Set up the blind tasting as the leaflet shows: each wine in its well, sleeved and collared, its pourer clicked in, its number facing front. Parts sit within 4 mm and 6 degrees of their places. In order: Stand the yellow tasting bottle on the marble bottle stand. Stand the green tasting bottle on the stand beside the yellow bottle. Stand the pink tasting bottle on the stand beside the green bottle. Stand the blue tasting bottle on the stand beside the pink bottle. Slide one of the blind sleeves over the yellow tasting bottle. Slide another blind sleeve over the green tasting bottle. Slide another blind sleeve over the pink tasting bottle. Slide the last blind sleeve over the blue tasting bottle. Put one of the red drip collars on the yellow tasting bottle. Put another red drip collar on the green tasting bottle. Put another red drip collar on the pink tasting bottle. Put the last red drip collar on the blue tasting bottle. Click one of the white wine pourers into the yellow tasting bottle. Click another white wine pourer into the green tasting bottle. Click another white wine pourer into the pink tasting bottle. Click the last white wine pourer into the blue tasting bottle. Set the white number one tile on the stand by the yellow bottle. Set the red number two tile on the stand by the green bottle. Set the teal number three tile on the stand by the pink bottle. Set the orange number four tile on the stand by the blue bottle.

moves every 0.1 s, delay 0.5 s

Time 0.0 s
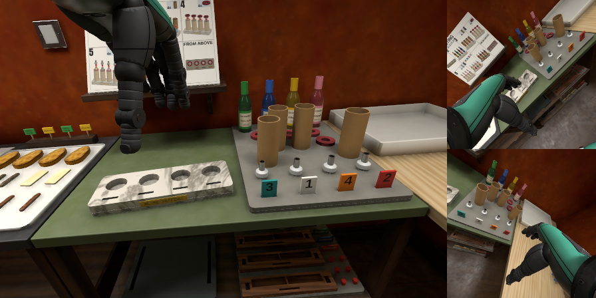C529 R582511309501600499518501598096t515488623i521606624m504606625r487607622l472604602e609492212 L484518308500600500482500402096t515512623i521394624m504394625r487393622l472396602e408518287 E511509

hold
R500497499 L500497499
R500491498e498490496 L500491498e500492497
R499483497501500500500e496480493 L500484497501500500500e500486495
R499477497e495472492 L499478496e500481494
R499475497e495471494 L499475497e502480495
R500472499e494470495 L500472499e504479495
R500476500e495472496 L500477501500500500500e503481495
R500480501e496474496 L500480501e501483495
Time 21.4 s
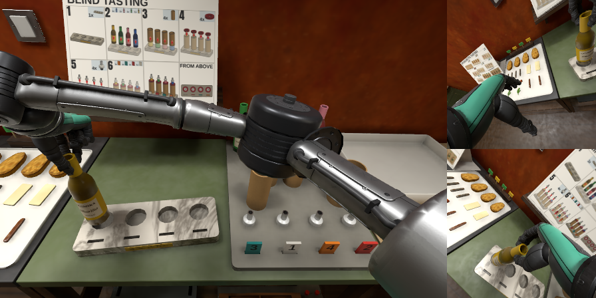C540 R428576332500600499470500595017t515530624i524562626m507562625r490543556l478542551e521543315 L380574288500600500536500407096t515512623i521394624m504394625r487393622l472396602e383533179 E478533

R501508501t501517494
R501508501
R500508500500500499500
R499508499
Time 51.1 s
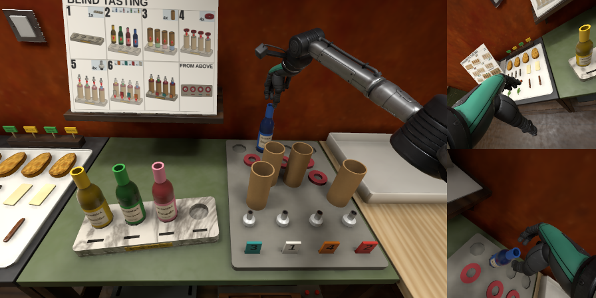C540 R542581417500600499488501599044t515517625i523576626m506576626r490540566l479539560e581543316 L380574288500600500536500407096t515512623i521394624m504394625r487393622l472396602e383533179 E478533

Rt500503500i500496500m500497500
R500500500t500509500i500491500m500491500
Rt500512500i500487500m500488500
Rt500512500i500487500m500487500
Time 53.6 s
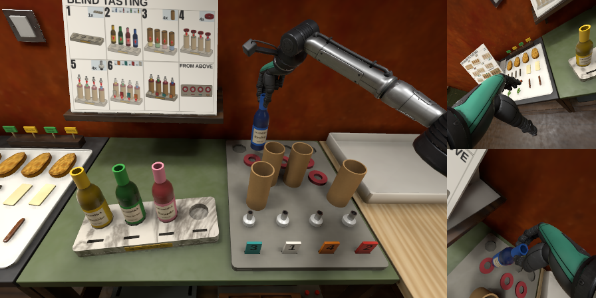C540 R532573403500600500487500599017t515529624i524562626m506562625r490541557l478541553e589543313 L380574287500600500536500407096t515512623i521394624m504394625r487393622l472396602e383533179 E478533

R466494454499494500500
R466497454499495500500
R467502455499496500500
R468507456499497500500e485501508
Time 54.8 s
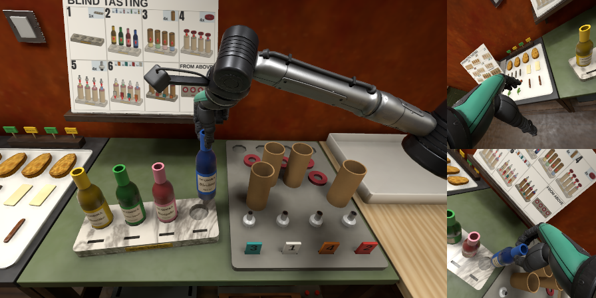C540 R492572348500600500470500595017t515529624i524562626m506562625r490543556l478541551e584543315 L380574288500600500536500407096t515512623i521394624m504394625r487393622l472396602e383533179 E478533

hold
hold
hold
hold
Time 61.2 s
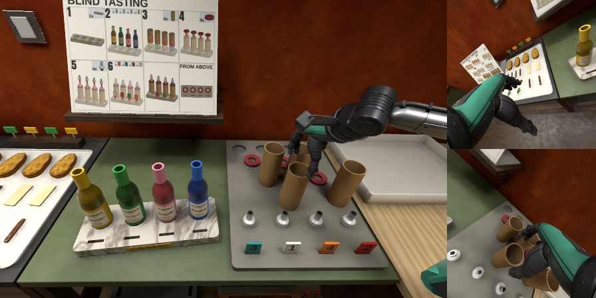C540 R552590354500600499483501599074t515502625i524591626m507592625r490540566l479539559e622533274 L380575288500600500536500407096t515512623i521394624m504394625r487393622l472396602e383533179 E478533

R502519500
R501523500
R500520500
R500512499
hold
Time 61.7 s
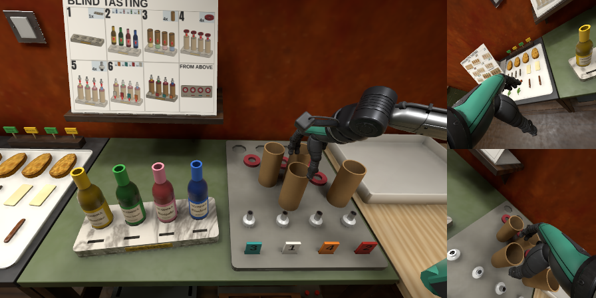C540 R552590354500600499483501599074t515502625i524591626m507592625r490540566l479539559e622533274 L380574288500600500536500407096t515512623i521394624m504394625r487393622l472396602e383533179 E478533

hold
R500499500t500502500i499499500m500497500
Rt500508500i499493500m500492500
Rt500511500i500490500m500488500
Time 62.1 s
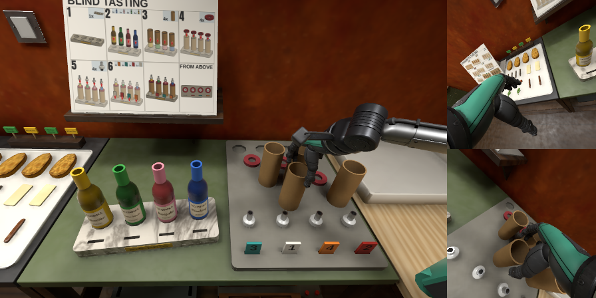C540 R553599354500600499483501599074t515502625i524591626m507592625r490540566l479539559e621534275 L380574288500600500536500407096t515512623i521394624m504394625r487393622l472396602e383533179 E478533

R500499500t500511500i500490500m500488500
Rt500509500i500491500m500495500
R500497500t500498500i500496500m500501500
R498488500t500502499i500499499m500498499
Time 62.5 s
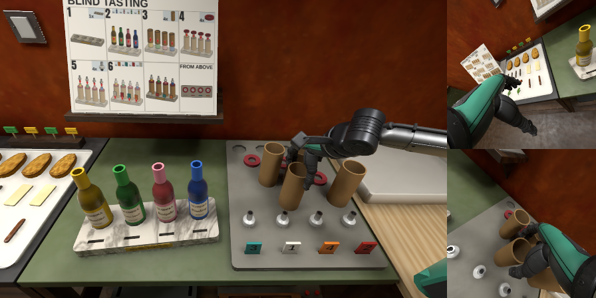C539 R553600354500600499483501599072t515503625i524591626m507590625r490540566l479539559e621534275 L380574288500600500536500407096t515512623i521394624m504394625r487393622l472396602e383533179 E478533

R494476499t501511499i499496499m500493499r500500498l500500498e501503500
R484465497t502520498i499493499m500490498r500500497l501500497
R473459496t501521497i499491499m500490498
R464459495t501521497i499489499m499488498r500500497l501501497
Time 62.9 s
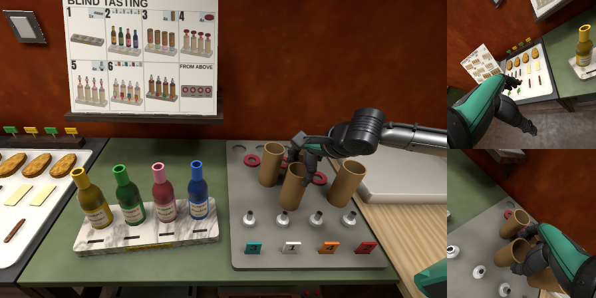C540 R553599354500600499483501599053t515512625i524580626m507580626r490540566l479539559e621534275 L380574288500600500536500407096t515512623i521394624m504394625r487393622l472396602e383533179 E478533

R460461494r500500497
R458464494l500500498
R457465494t501521497m500488497r500500497l500500498
R457465494
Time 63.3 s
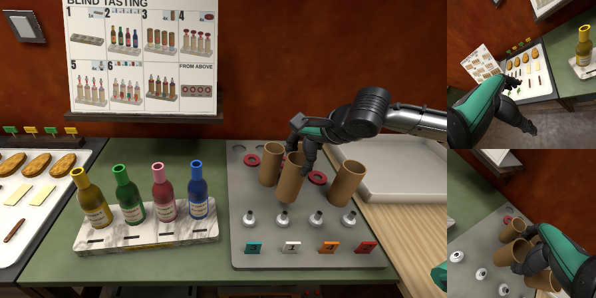C540 R548588354500600500483500599051t515513624i523579625m507579625r490540564l479539557e621535275 L380574288500600500536500407096t515512623i521394624m504394625r487393622l472396602e383533179 E478533

R457465494r500501497l500501498e463497540
R456466494
R455467493500501500500
R453471492r500501498l500501499
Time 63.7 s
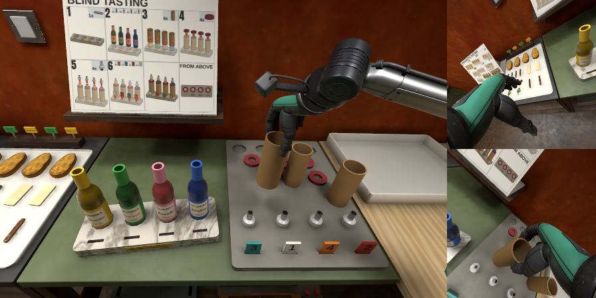C540 R531572351500600500483500599051t515513624i523579625m506579626r490540561l479540554e614538289 L380574288500600500536500407096t515512623i521394624m504394625r487393622l472396602e383533179 E478533

R451475492500501500500
R449479492e449484522
R448482491t500521497r499502499l500501499e452475515
R447484491500501500500e456466508
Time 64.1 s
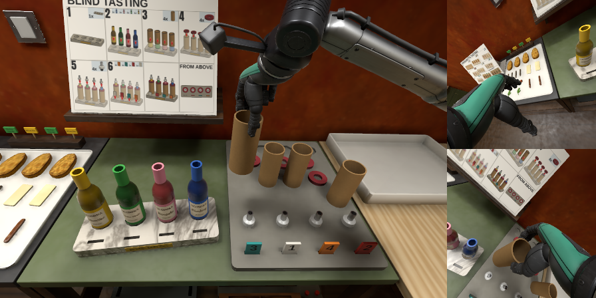C540 R513557348500600500483500599051t515513624i523579625m506579625r490541558l478541552e599538306 L380574288500600500536500407096t515512623i521394624m504394625r487393622l472396602e383533179 E478533

R447485491e454468504
R447486490e453471500 Le500502500
R447488490500500501500e452479497
R446488491500501501500e449482493
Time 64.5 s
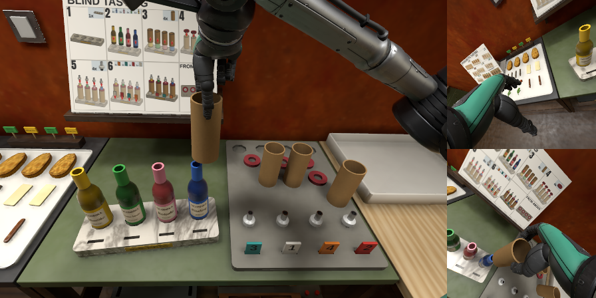C540 R491547345500600499485501599051t515513625i523579625m506579625r490542556l478541551e577533318 L380574288500600500536500407096t515512623i521394624m504394625r487393622l472396602e383533179 E478533

R446491491e448487490
R446497490e451484485
R446503490e453487482
R449512491
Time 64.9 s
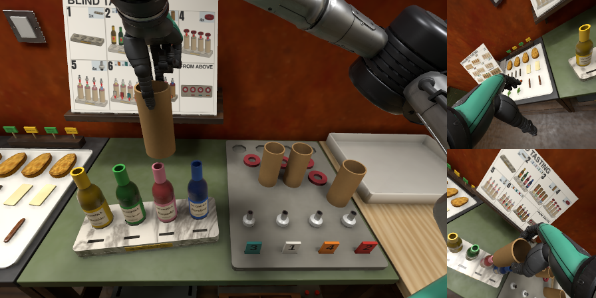C540 R469541341501600499486501599051t515513624i523579625m506579625r489543556l478542551e557519320 L380574288500600500536500407096t515512623i521394624m504394625r487393622l472396602e383533179 E478533

R453520492e458505483
R467524495e473502487
R482521497e487503494
R493512499500501502500e495504499
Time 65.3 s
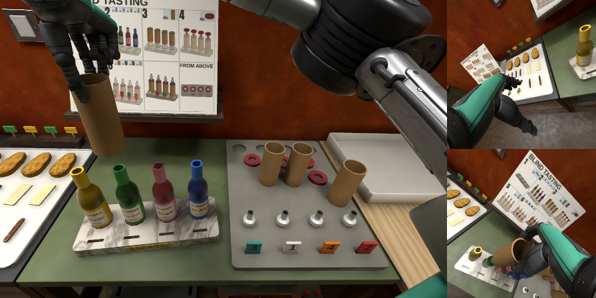C540 R446538337501600499487501599051t515513624i523579625m506579625r489543556l478542551e535512315 L380574288500600500536500407096t515512623i521394624m504394625r487393622l472396602e383533179 E478533

R498505500e499502500
R500502500
hold
R500500500
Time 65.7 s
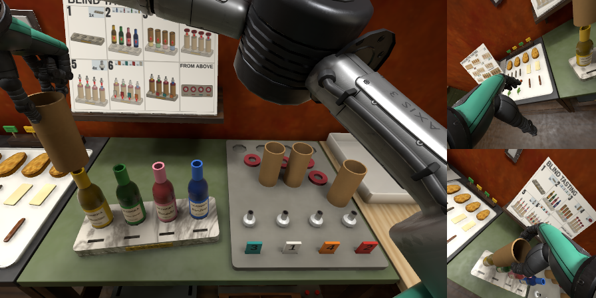C540 R429546334501600500487501599051t515513624i524579625m506579625r489543556l478542551e518511308 L380574288500600500536500407096t515512623i521394624m504394625r487393622l472396602e383533179 E478533

hold
hold
hold
hold
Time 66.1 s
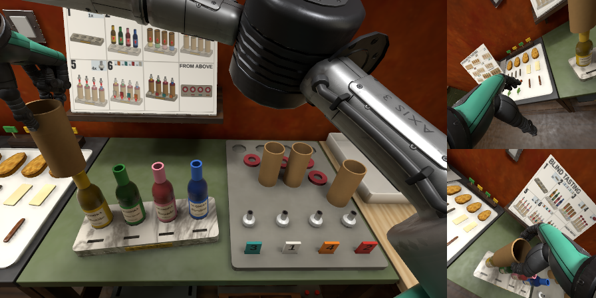C540 R427548333500600500488500599051t515513624i524579625m506579625r489543556l478542551e516512308 L380574288500600500536500407096t515512623i521394624m504394625r487393622l472396602e383533179 E478533

R501511501501500498500
R501523501502500496500
R500532501
R500535501501500499500
R501534501500500499500
R501529500
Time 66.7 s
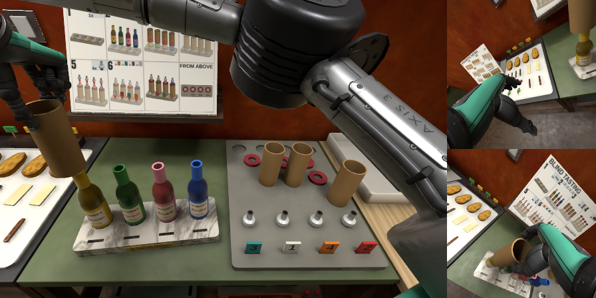C540 R427549334500600499488500599051t515513624i524579625m506579625r489543556l478542551e516512308 L380574288500600500536500407096t515512623i521394624m504394625r487393622l472396602e383533179 E478533

R501530500
R500534500e501523505
R500541500e500531505
R500544500e500533504
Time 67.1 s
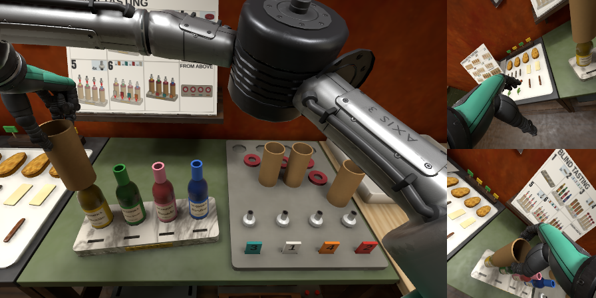C540 R428561334503600502488499599051t515513624i524579625m506579625r489543556l478542551e516518309 L380574288500600500536500407096t515512623i521394624m504394625r487393622l472396602e383533179 E478533

R500541500e500530502
R501534500e501528501
R501524500e501520500
R501517499
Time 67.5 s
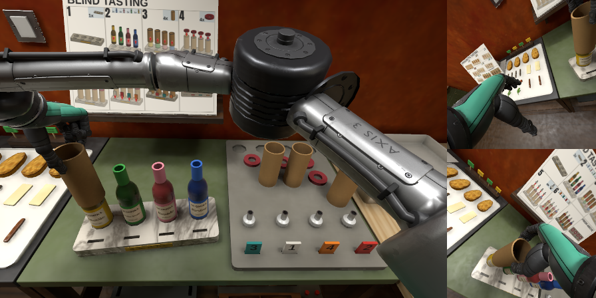C540 R428575334504600501488499599051t515513624i524579625m506579625r489543556l478542551e516526311 L380574288500600500536500407096t515512623i521394624m504394625r487393622l472396602e383533179 E478533

R500508500
hold
hold
hold
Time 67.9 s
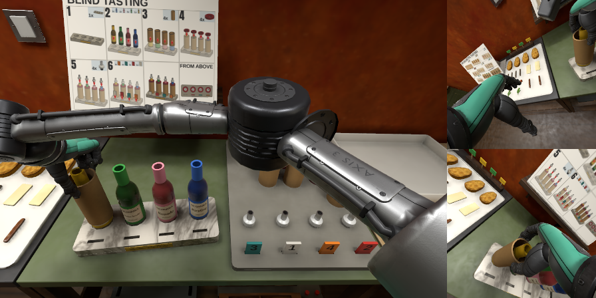C540 R428592334504600501487499599051t515513624i524579625m506579625r489543556l478542551e516539312 L380574288500600500536500407096t515512623i521394624m504394625r487393622l472396602e383533179 E478533

Rt501511499i500495500m500494499
R500502500t501500500i500501500m500500501
Rt500499500m500501500
R500500499t500499500i500502500m500502500
